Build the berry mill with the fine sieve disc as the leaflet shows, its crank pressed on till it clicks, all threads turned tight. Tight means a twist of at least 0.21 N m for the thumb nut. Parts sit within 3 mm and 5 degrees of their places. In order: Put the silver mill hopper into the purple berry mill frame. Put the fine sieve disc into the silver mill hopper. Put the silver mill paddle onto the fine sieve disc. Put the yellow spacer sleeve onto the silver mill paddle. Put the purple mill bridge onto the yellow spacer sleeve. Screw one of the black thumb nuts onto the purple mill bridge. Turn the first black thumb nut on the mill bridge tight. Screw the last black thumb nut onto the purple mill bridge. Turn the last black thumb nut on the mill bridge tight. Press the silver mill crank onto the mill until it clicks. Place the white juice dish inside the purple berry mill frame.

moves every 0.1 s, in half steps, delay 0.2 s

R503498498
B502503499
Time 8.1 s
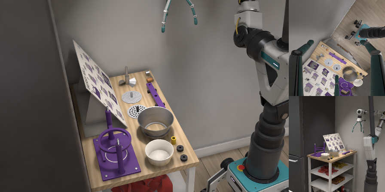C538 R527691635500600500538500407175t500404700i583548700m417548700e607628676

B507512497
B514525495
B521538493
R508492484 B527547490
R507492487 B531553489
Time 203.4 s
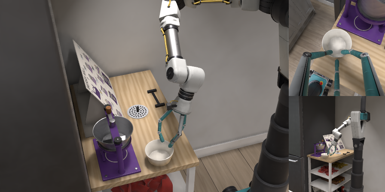C538 R512764508467590471477522595034t500477699i520512700m480512700e524647600

hold
hold
Rt500504500i496497500m505497500
hold
Rt500504500i496497500m505497500
Rt500504500i496498500m505497500
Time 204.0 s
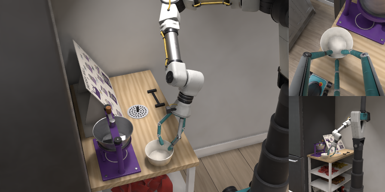C538 R512765508467590471476522595026t500480699i517510700m484510700e524647600

Rt500504500i496498500m505497500
Rt500504500i496498500m505497500
Rt500504500i496498500m505497500
Rt500504500i496498500m505497500
Rt500504500i496498500m500499499
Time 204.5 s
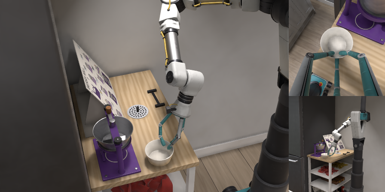C538 R512765508467590471476522595013t500486699i511506699m490506700e524647600

Rt500504500i495498500
Rt500504500i495498500
Rt500504500i495497500
Rt500504500i495497500
Rt500505500
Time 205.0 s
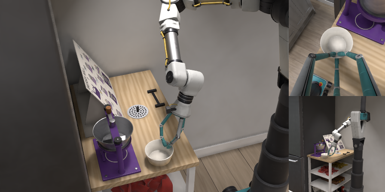C538 R512765508467590471476522595005t500492699i506503700m489506700e524647600

Rt500501499i497499498m502499499
Rt500512494i482490491m516491493
Rt500522489i470483482m529483485
Rt500528486i463479477m536480480
R501480502500502500500
R497448510500504500500t500526488
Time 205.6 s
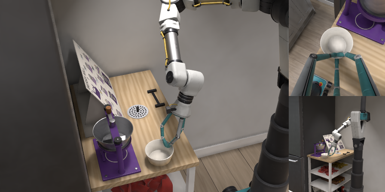C538 R512765508467590471476522595000t500496698i503502699m492505698e524647600

R485432530502518499500i465479478e510456538
R469444557503540498500e515466545
R458478563503552495500t500527487i463477476m536479479
R452514545502546496500t500531484i458475471m541476475
R458528520502530499500t500534482i454473467m545474471
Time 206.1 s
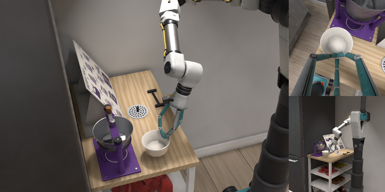C538 R507757518464591480498521598000t500497697i503502699m492505698e526642606

R474524503t500536480i453472465m547473469
R489510496
hold
hold
R504498499
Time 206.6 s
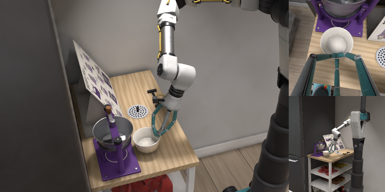C538 R501761519463591484507520598000t500498697i502503699m492505698e526645605

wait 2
R484498492501500504500
R462498487503500508500
R440500478503500510500e489498473
R432500477
R430498476
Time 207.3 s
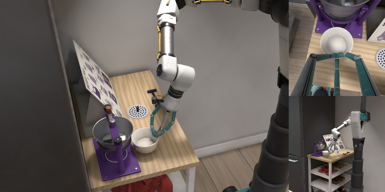C538 R496761518460591485507519598000t500498697i502503699m492505698e525645602

R436496479
R442496482500500503500
R454498483
R469504489
R482508494
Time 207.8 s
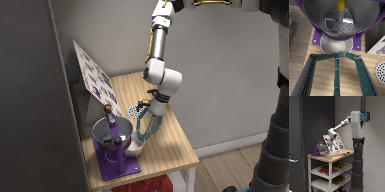C538 R482762514459590486506519598000t500498697i502503699m492505698e523645596

R495506497
hold
hold
hold
R502498499500500500500t500534481m546473469
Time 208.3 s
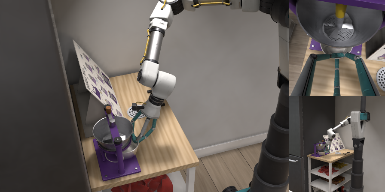C538 R479763513458590485506519598000t500498697i502503699m492505698e522646595

Rt500523488i466479477m535479480
Rt500500498i493494493m511493494
Rt500484503i513506500m493504501
Rt500484503i515509501m490506502
Rm489508503
R504498499m494504501
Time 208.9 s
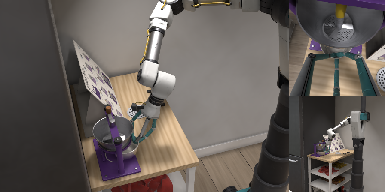C538 R479763513459590485506519598010t500488698i508504698m489506698e522646595

Rm499501500
R504496499m501499500
R506482495498504507500m501499500
R510466490494508512500e501486507
R517458492492510516500e503488513
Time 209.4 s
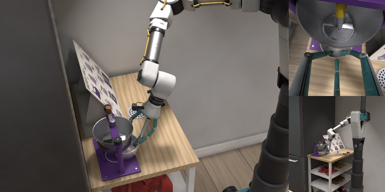C538 R479763513458589485507519598029t500479700i518510699m482511700e522646595

R524460499491510517500
R538476506492512519500
R547492511490512520500
R551516511490512520500
R545536508489510519500
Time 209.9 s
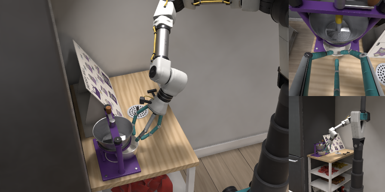C538 R485756513444581484512527595029t500479700i518510699m482511700e524646599

R525550503493508513500
R504552499e505542486
R484538492e499520486
R471522489e496506482
R462506487
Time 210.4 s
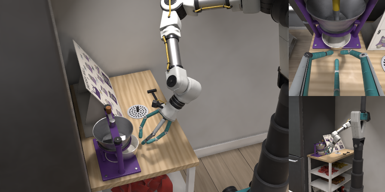C538 R487765513438577483514532594029t500479700i518510699m482511700e525656597

R459500486
R462498487
R465496487
R473496491
R482496494
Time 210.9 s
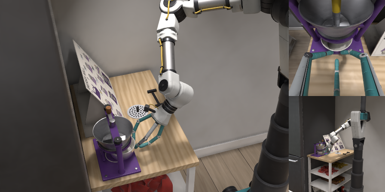C538 R478766511438577483514532594029t500479700i518511699m482511700e524655594

R492498496
hold
hold
hold
R498498497
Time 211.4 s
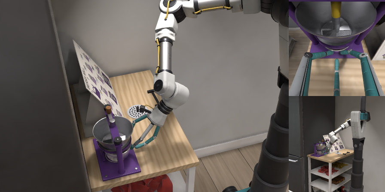C538 R476766511438577483514532594029t500480700i518511699m482511700e524655594

R495498497
R493498495
R493496495
hold
Ri500499500
R502498499
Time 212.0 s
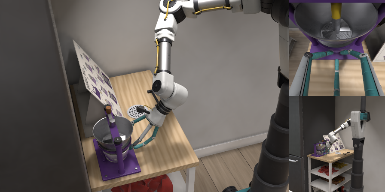C538 R475766510438577483514532594029t500479700i518511699m482511700e523655593

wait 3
R531490507t500497500i503501500m498501500
R557480514502500499500t500492500i509505500m493504500e504488525
R580458521501500494500t500487500i512507500m489507500e506474536
R583436524503500490500t500484500i514508500m486508500
R578418522505500486500t500483500i514508500m485509500
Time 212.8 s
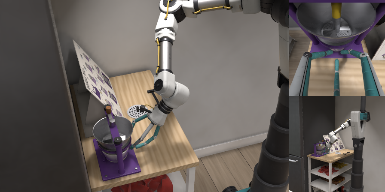C538 R480764511438577483514532594040t500474700i523513699m477513700e524653596

R570408519506500482500t500483500i515509500m485509500
R562408515506500482500
R554414514505500483500e507440532
R544430511505500486500
R535446508504500489500
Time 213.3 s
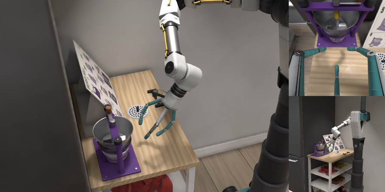C538 R497746516448584485517527595089t500449700i544526700m456526700e525642604

R522466503
hold
hold
hold
hold
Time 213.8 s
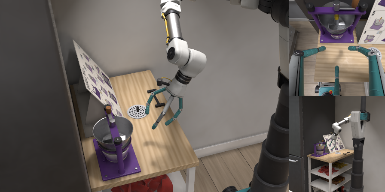C538 R501739517452587487518525595090t500449700i544526700m456526700e526637606

hold
hold
hold
hold
hold
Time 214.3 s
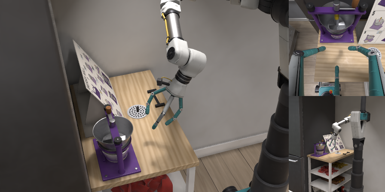C538 R501739517452587487518525595090t500449700i544526700m456526700e526637606

hold
hold
hold
hold
hold
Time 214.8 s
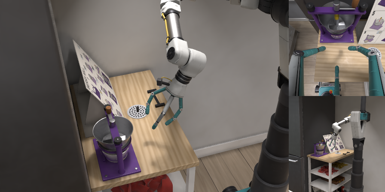C538 R501739517452587487518525595090t500449700i544526700m456526700e526637606

done
